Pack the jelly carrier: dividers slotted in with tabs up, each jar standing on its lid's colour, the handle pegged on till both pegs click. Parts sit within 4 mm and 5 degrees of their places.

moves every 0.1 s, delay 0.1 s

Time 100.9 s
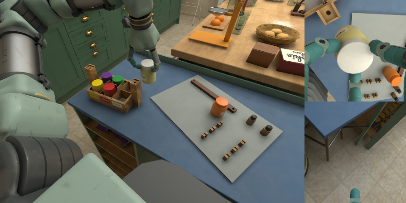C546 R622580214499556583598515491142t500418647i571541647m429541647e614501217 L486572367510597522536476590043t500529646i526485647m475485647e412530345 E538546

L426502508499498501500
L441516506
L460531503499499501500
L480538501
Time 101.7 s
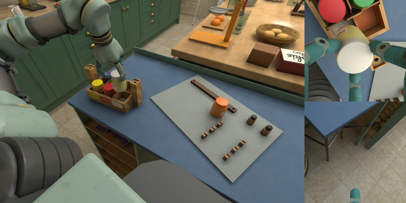C546 R622580215499557582598515491142t500418647i571541647m429541647e614501218 L463586370508597521534478591043t500529646i526485647m475485647e394545334 E538546

hold
L500498499
L500500500
L501508500499500500500
L502518499497500501500
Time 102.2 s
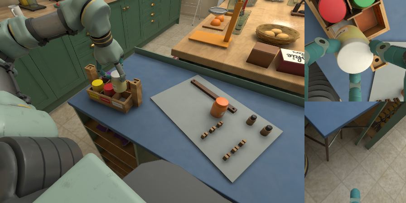C546 R622580215499556583598515491142t500418647i571541647m429541647e614501218 L463586371508597521534477591043t500529646i526485647m475485647e394545335 E538546

L501527499
L501531499
L500533499
L500534498
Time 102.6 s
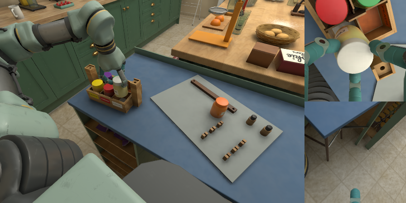C546 R622580215499556583598515491142t500418647i571541647m429541647e614501218 L463596371507598518534480592043t500529646i526485647m475485647e394547335 E538546

L499532498
L499528498
L500517498
L500507499
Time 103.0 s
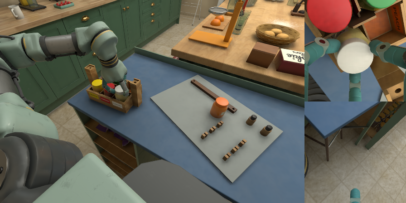C546 R622580215499556583598515491142t500418647i571541647m429541647e614501218 L463606371507598518534480592043t500529646i526485647m475485647e393549334 E538546

hold
L500499499
hold
L500500499t500490497i484509494m515508494
L500499499t500497499i494503498m505503498
Lt500501500i501500500m499500500
L500497499t500502500i502499500m498499500
L499494499t500503500i503498500m497498500
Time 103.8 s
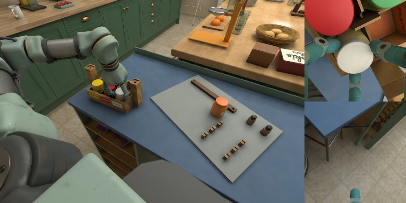C546 R622580215499556583598515491142t500418647i571541647m429541647e614501218 L463609371507598519534480592046t500530646i528484647m474484647e393549335 E538546

L499485499t500504500i503498500m496498500
L499474499t500506500i504497500m494497500
L500458499i503498500e503488501
L500446499m497499500e505484503
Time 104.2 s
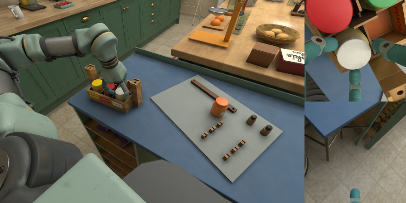C546 R622580215499556583598515491142t500418647i571541647m429541647e614501218 L463603370507598519534480592056t500536646i532482647m469482647e393548334 E538546

L500439499e507479504
L500441499e508480505
L500451499
L500464499
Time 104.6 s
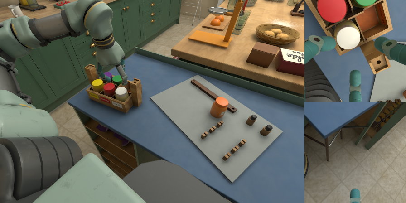C546 R622580215499556583598515491142t500418647i571541647m429541647e614501218 L463586371507598519534480592059t500537646i533481647m467481647e395543335 E538546

L500480499
hold
L499497499
hold
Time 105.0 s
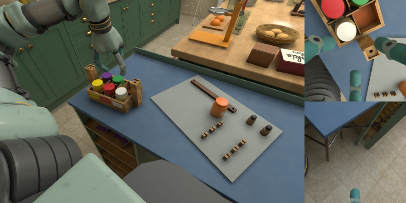C546 R622580215499556583598515491142t500418647i571541647m429541647e614501218 L463577371507598518534480592059t500537646i533481647m467481647e396540336 E538546

hold
hold
hold
L500499499
L501499499
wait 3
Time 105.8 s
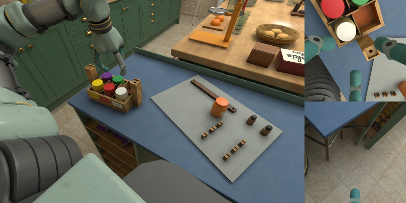C546 R622580215499556583598515491142t500418647i571541647m429541647e614501218 L463577371507598519534480592059t500537646i533481647m467481647e396540336 E538546

B500499499
B501492489
B503480472
B505468455
B505463448
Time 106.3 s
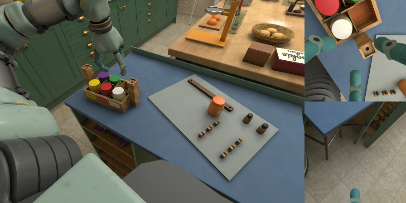C547 R622579214499557582599514491142t500418647i571541647m429541647e616501217 L464578370508598518534480592059t500537646i533481647m467481647e398540335 E538546

B504466454
B503478470
hold
L489502503
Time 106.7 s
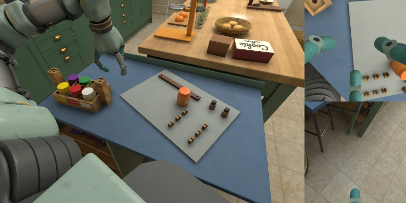C546 R621581215498556583598516491142t500418647i571541647m429541647e610501219 L462576371506598519535480592059t500537646i533481647m467481647e393540338 E538546

hold
hold
hold
hold
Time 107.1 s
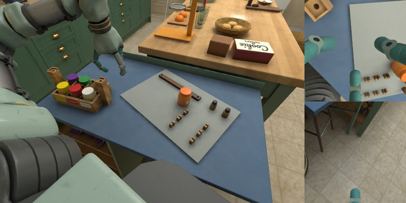C547 R622579214499557582599514491142t500418647i571541647m429541647e615501217 L464578370508598518534480592059t500537646i533481647m467481647e398540335 E538546

hold
hold
hold
hold
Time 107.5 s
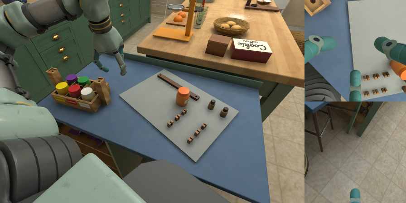C546 R622580215499556583598515491142t500418647i571541647m429541647e614501218 L463577370507598519534480592059t500537646i533481647m467481647e396540336 E538546

hold
hold
L510501498500507502500
L520505499501514505500
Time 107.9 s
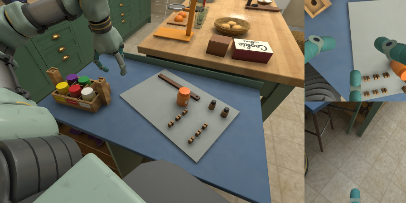C546 R622580215499556583598515491142t500418647i571541647m429541647e614501218 L463577370507598518534480592059t500537646i533481647m467481647e396540336 E538546

L536510499501525509500
L547513500502533512500
L556515499505540512500
L559517498509543511500
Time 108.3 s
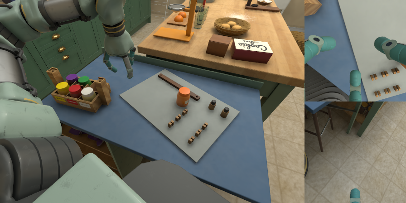C546 R622580215499556583598515491142t500418647i571541647m429541647e614501218 L473580371503598518557483581059t500537646i533481647m467481647e405535342 E538546

L560518498513545508500
L560518498515545505500
L560517498511545506500e546491516
L561517499505544509500
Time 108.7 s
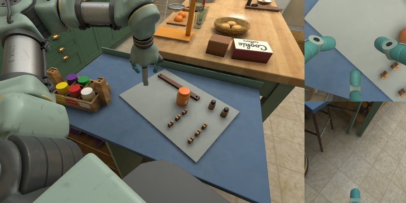C546 R622580215499556583598515491142t500418647i571541647m429541647e614501218 L496587370505595531593484532059t500537646i533481647m467481647e425529351 E538546

L562517500496543518500
L562517501488542526500
L560517501484539531500
L555517501484536530500
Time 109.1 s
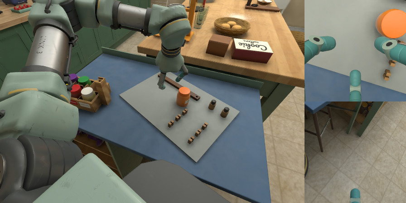C546 R622580215499556583598515491142t500418647i571541647m429541647e614501218 L517594370498597524598507482059t500537646i533481647m467481647e454523354 E538546

L542516500487528522500
L528514499492520513500
L513509499496511506500
hold
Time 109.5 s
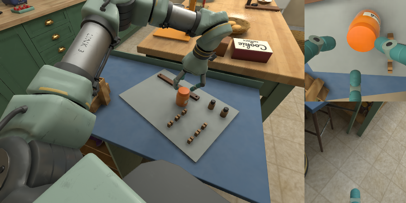C546 R621580214499556583598515491142t500418647i571541647m429541647e613501217 L531600370478597514583526450059t500537646i533481647m467481647e476524352 E538546

hold
hold
hold
L499499500
hold
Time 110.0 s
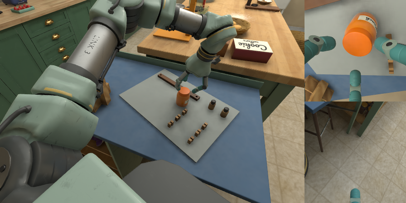C546 R621580214499556583598515491142t500418647i571541647m429541647e613501217 L532600370478596514581526448059t500537646i533481647m467481647e477524351 E538546

L498499501
hold
hold
L498499500
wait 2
L498507499
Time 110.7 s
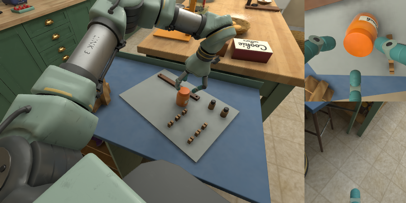C546 R621580214499556583598515491142t500418647i571541647m429541647e613501217 L532600370478596514581526448059t500537646i533481647m467481647e477524351 E538546

L498515499500500499500
L498521499
L499519500
L499513499
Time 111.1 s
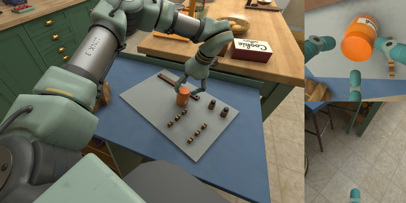C546 R621580214499556583598515491142t500418647i571541647m429541647e613501217 L531605370478597514582526448059t500537646i533481647m467481647e477528353 E538546

hold
hold
hold
hold
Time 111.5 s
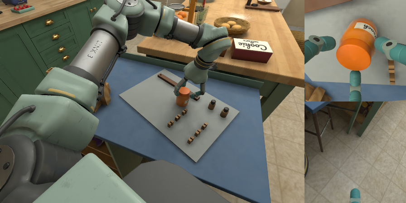C546 R621580214499556583598515491142t500418647i571541647m429541647e613501217 L531608370479597514582526448059t500537646i533481647m467481647e477529353 E538546

hold
Lt500496501i495503500m505503500
hold
Lt500496501
Lt500494500i495503500m505503500
Lt500494500i495503500m505503500
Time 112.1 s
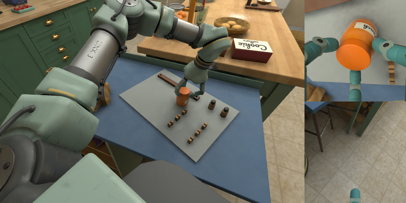C546 R621580214499556583598515491142t500418647i571541647m429541647e613501217 L531608370479597514582526448050t500533647i528483647m472484647e477529353 E538546

Lt500494500i499501500m502501500
Lt500498499i497502499m503501499
Lt500493497i490506496m510506496
Lt500487495i482510493m517510493
Lt500484494i478512490m521512490
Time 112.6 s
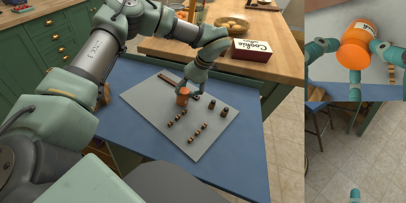C546 R621580214499556583598515491142t500418647i571541647m429541647e613501217 L531608370479597514582526448045t500529647i527484647m473484647e477529353 E538546

L498492500
L498480500
L499462500i480511491
L499444499
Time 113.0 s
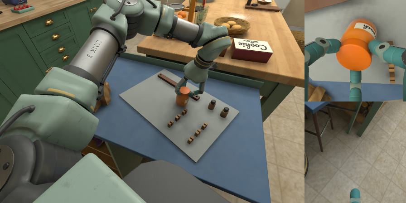C546 R621580214499556583598515491142t500418647i571541647m429541647e613501217 L531606370478597514582526448043t500528646i526485646m474486646e477528352 E538546

L496430499
L491423500
L476430503500498500500
L456446506499497500500
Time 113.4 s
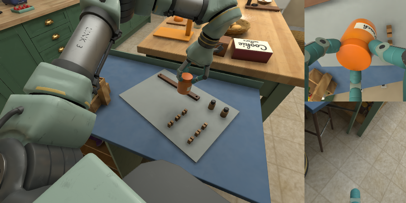C546 R621580214499556583598515491142t500418647i571541647m429541647e613501217 L530582370479597514582526448043t500529646i526485646m474486646e473512347 E538546

L436466509499495500500
L424483512499495500500
L420493512500494499500
L420498512500494499500e430511500
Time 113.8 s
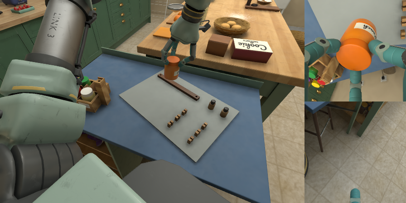C546 R621580214499556583598515491142t500418647i571541647m429541647e613501217 L509571374479597512584525452043t500529646i526485646m474486646e451507347 E538546

L421499511500494500500e430517498
L421499511500494500500e433524496
L421498511500494500500e435528493
L421499511500494500500e438529488
